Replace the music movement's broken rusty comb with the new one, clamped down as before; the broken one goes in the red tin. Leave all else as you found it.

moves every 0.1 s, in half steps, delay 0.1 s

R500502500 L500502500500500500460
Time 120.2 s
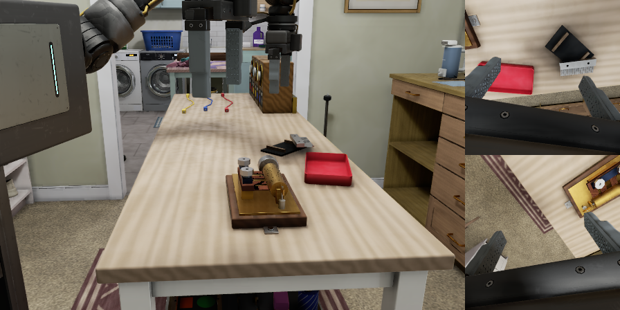C518 R492524384500600500531500595110e425438368 L524540493500600500531500595110e480461535

R496502492500504500500 L496502494500512500460
R492502480500508500500 L492504482500530500460
R485502468500514500500 L485506464500554500500
R483502460500518500500 L477506448500578500460
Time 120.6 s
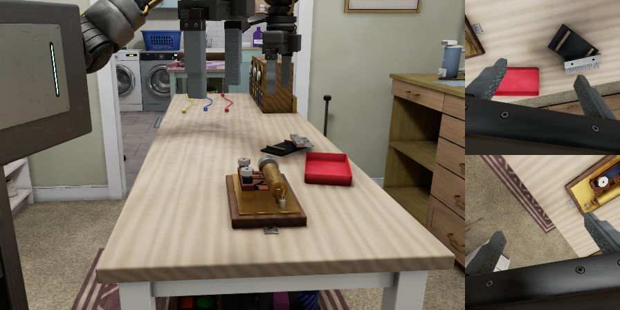C518 R491524382500600500535500594110e424438367 L523540491500600500545500589087e480461535

R481502456500520500500 L473506439500596500466e499478464
R479502454500520500500 L471506437500600500500e497476458
R477502450500522500500e483498452 L471508439500600500500e507492464
R475502447500524500500e485506438 L473508439500602500500e511498466
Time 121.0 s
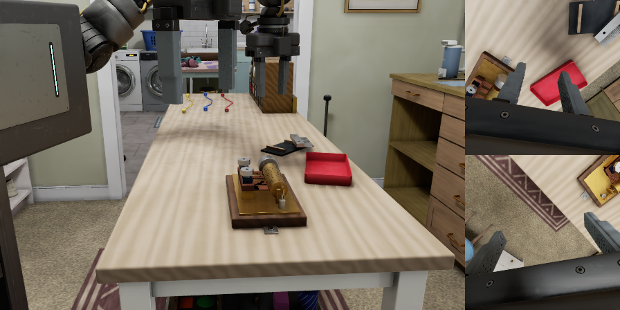C518 R487524372500600500548500588110e421437360 L517541478500600500591500541046e480458528

R477502444500526500500e487510434 L473508437500604500500e507492460
R477504444500526500500e487512436 L473508435500602500500
R475502443500526500500e485514438 L473508437500602502500e511498458
R473502443500526502500e481514444 L471508437500602502500
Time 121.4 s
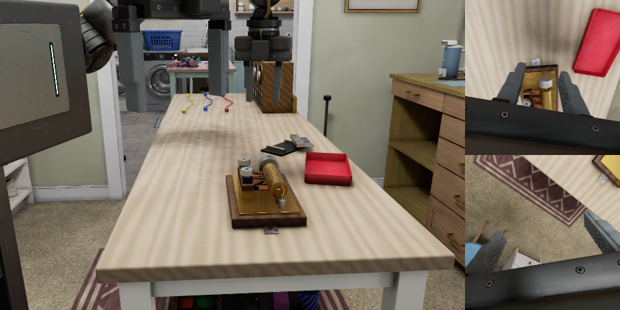C518 R482524361500600500564499577110e418439346 L512542464500600500594500466046e482456519

R475504445500526502500e483516446 L473508439498602500500
R477502446498526500500e483520444 L473508439498602500500
R475502449498524500500e481516450 L473506439500602500500
R477502450500522500500 L473506437500602500500
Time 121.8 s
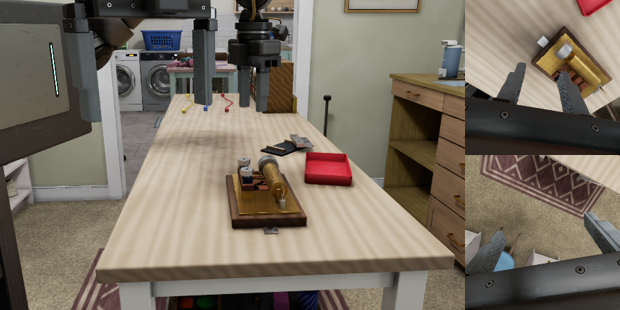C518 R476524349500600500577500563110e414443333 L506543451500600500546500411046e483455509

R479502452500522500500 L473506441500596500500
R481502456500520500500 L477508448498586500500
R483502462498518502500e485512472 L483506462498566502500
R485502470498514502500e489514474 L490504476500544500500
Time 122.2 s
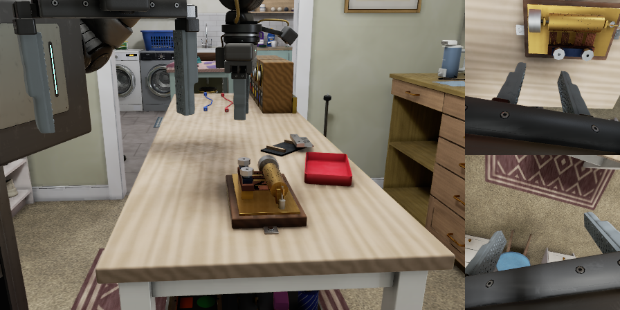C518 R472524339500600500586500551110e409445326 L500544439500600500481500402046e482453497

R492502480500510500500 L496504486500524500500
R496502492
hold
hold
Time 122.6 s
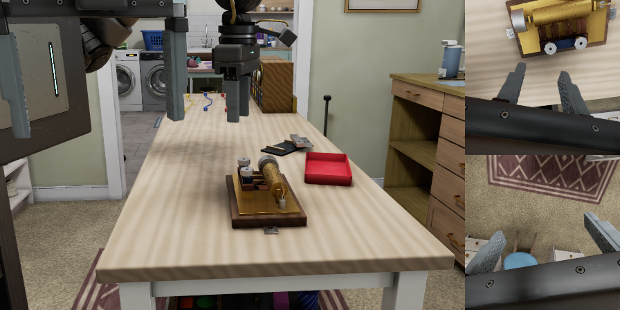C518 R470524335500600500589500545110e407447321 L499545436500600500466500406046e482453494

R502502502
hold
hold
R500504500 L500504500
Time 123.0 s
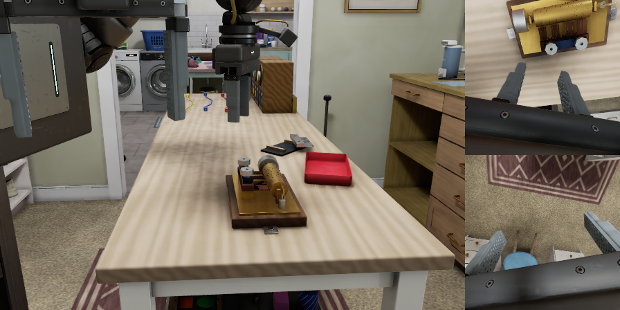C518 R470524335500600500589500545110e408447322 L499545436500600500466500406046e482453494

R502504502
R502504502 L500504502
hold
hold
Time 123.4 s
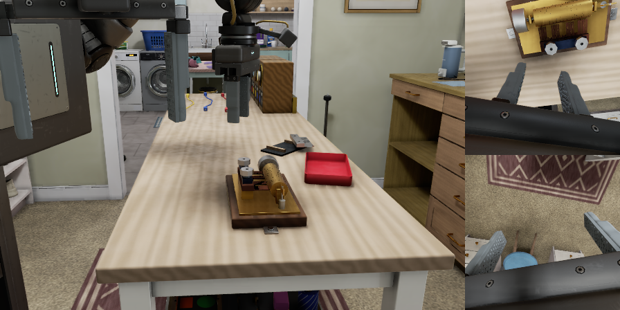C518 R470524335500600500589500545110e408447322 L499545436500600500467500406046e482453494

L500504500500516500490
L502508500500536500500
L502512498500558500500
L504514496500576500500e490490488
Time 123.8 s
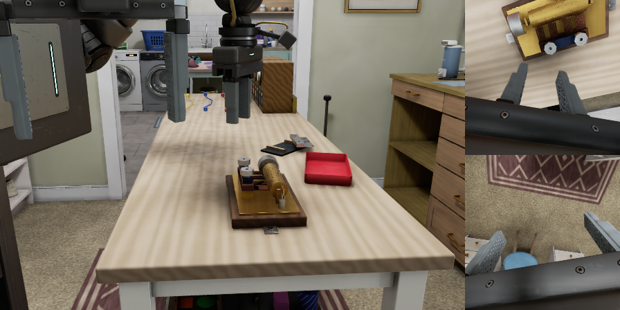C518 R470524335500600500589500545110e408447321 L499546436500600500451500413036e482453493

L504516496500590500500
L502516496500594500500e504504496
L502518496498594500500
L504518496498594502500
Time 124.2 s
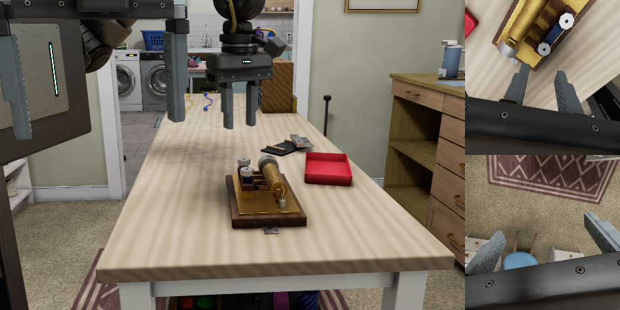C518 R470524335500600500589500545110e408447321 L500549435500600500408500461036e481453491

L504518496500594500500e506510494
L502518496500594500500e506510494
L502518496500594500500e506508496
L504516496500596500500e508508496
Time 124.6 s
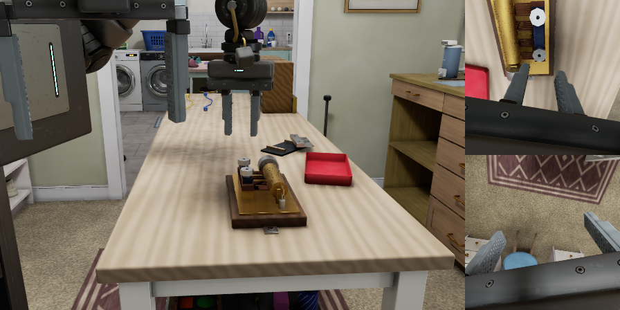C518 R470524335500600500589500545110e408448322 L500552434500600500404500528036e483455490

L504516496500594500500
L504518496500596500500e506508496
L504518496500594500500e508512498
L502516496500592500500e504506496
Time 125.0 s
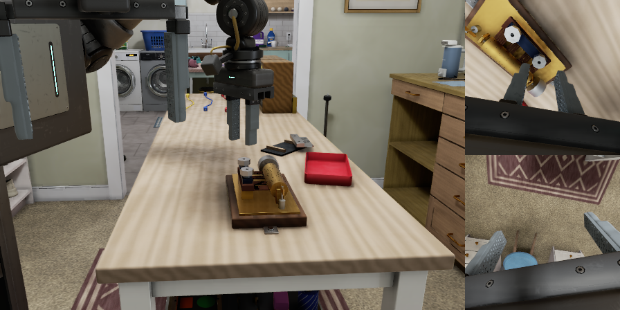C518 R470524335500600500589500545110e408447321 L501555433500600500445500583036e485457488

L502514496500582500500e496496492
L502514498500568500500e494492490
L502510498500548500500
L502506500500530500500
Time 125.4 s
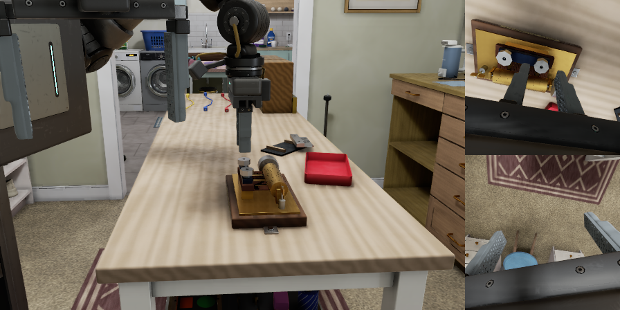C518 R470524335500600500589500545110e408447321 L501558432500600500497500600036e485458486

L502504500500516500500
hold
L500502502
hold
hold
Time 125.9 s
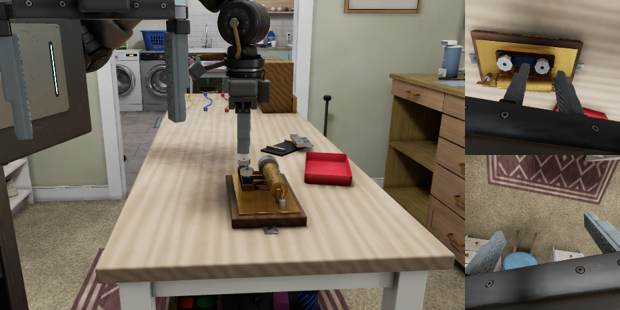C518 R470524335500600500589500545110e408447321 L501558432500600500507500600036e485458486

hold
L500518500500512500497
L500534500500522500500
L500538500500518502500
L502530500498508502500
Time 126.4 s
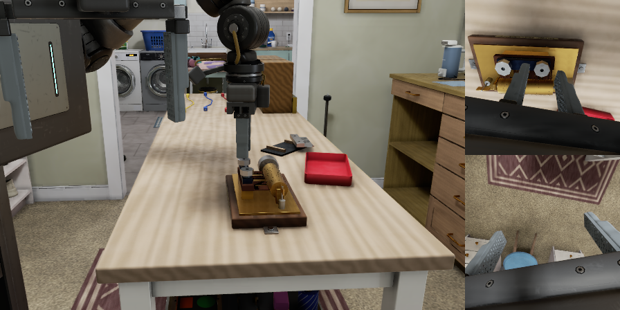C518 R470524335500600500589500545110e408447321 L501561432500600500515500599033e486460485

L502518500498504500500
hold
hold
hold
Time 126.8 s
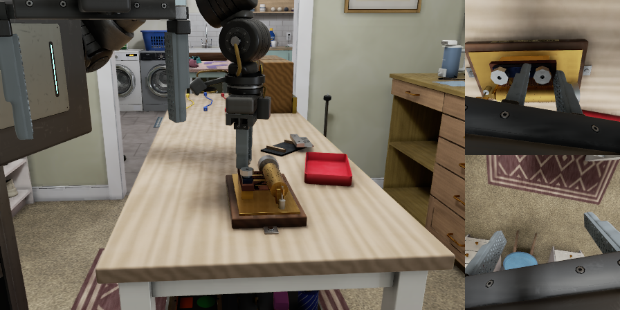C518 R470524335500600500589500545110e408447321 L502565432500600500519501598033e488462484

hold
hold
L500502502500500500482
hold
hold
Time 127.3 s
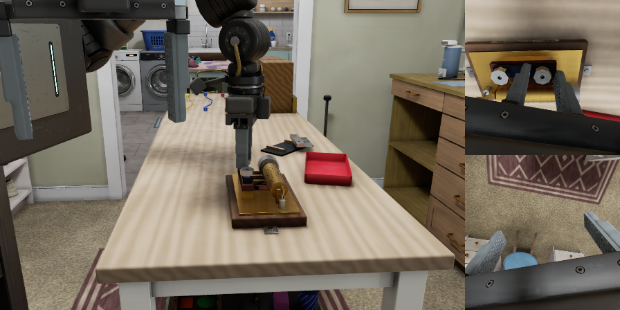C518 R470524335500600500589500545110e408447321 L502565432500600500519500598031e488462484

hold
L500502502500486500500
L502502502502460500492
L502502502502432500500
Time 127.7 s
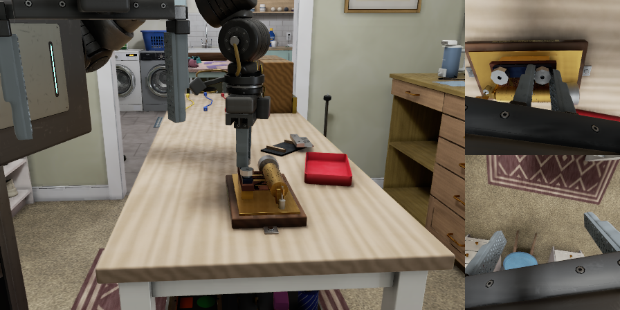C518 R470524335500600500589500545110e408447321 L501565432500600499516501599022e488462485

L502502502500408500500
L502502502502398500500e506508506
L502502502502394500500
L500500502502392500500
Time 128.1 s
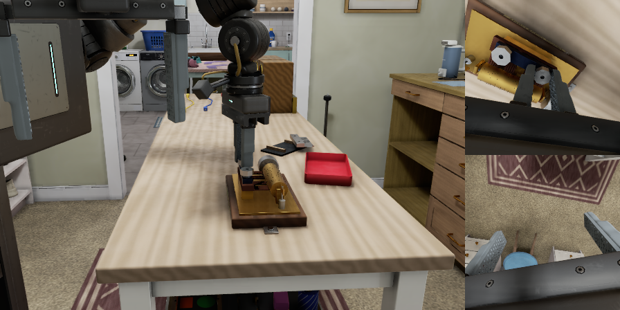C518 R470524335500600500589500545110e408447321 L501565432500600499457501590022e490465486

L500500502502392500500
L500500502500394500500e506508506
L500500502500394500500
L500500502500392500500
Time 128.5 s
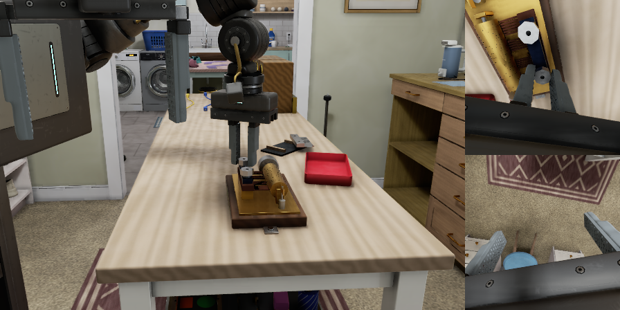C518 R470524335500600500589500545110e408447321 L502565432500600500409501542022e492468488

L500500502500392500500
L500500502500392500500
L500500502500392500500e504508504
L500500502500392500500
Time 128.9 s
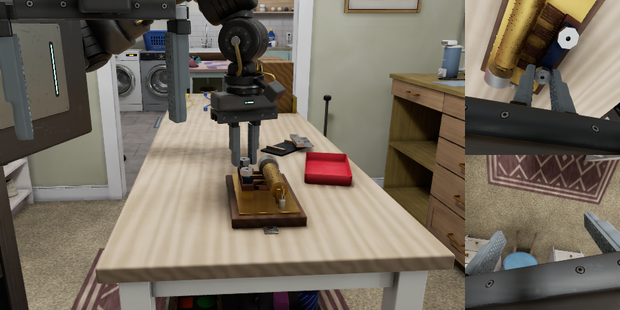C518 R470524335500600500589500545110e408447321 L502565432501600500410500457022e494472489

L500500502500392500500
L500500502500394500500
L500500502500392500500e504508504
L500500502500392500500
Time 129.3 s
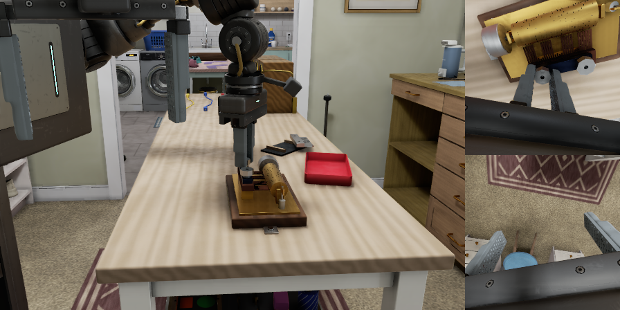C518 R470524335500600500589500545110e408447321 L502565432501600500467500406022e496475490

L498498502500392500500e500500502
L498498502500394500500e494488500
L498498502500394500500
L500498500500392500500e500500502
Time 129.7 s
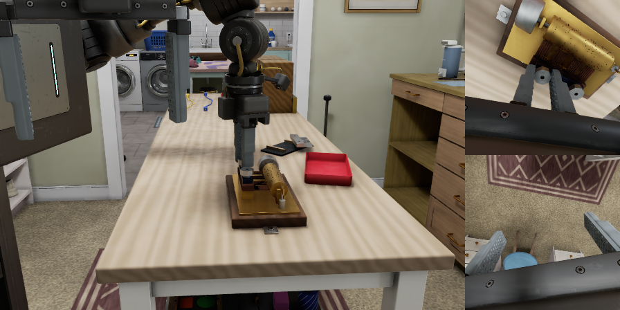C518 R470524335500600500589500545110e408448322 L502565432500600500535500406022e497476490

L500498500500394500500e494486498
L500498500500394500500
L500498500500394500500e500500504
L500498500500392500500e496490502
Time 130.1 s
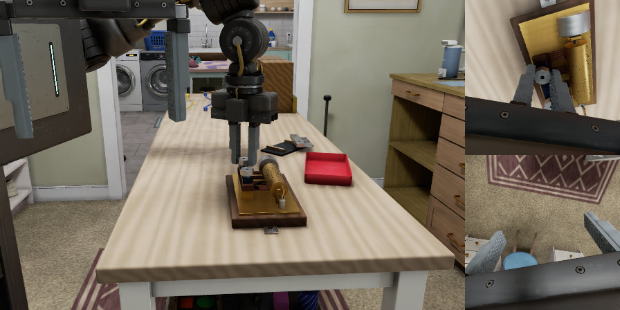C518 R470524335500600500589500545110e408447322 L502565432500600500595500467022e497476490

L500498500500392500500e494486500
L500498500500392500500
L500498500500394500500
L500498500500402500500e502504504
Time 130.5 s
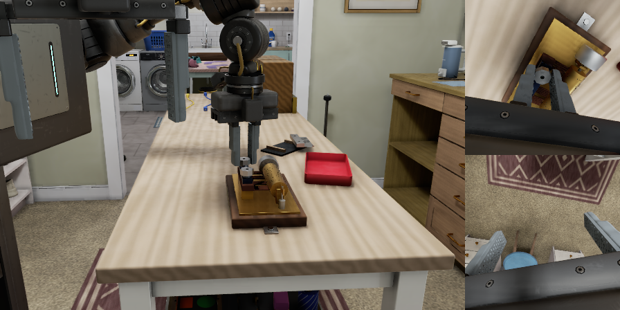C518 R470524335500600500589500545110e408447321 L502565432500600500590500544022e497477490

L500498500500418500500
L500496500500444500500
L500498500500474500500
hold
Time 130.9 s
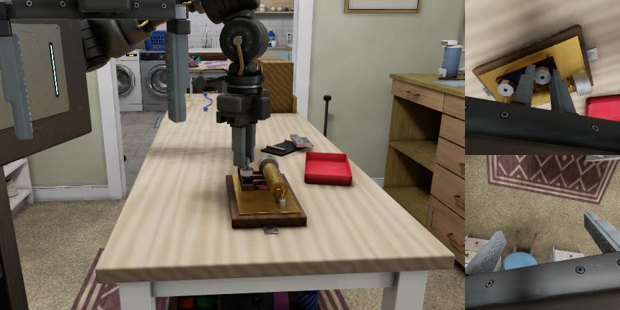C518 R470524335500600500589500545110e408448322 L501565432500600500550500586022e498479491

hold
L500502500500500500500
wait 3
L500502500500500500510
L500502500500500500509
hold
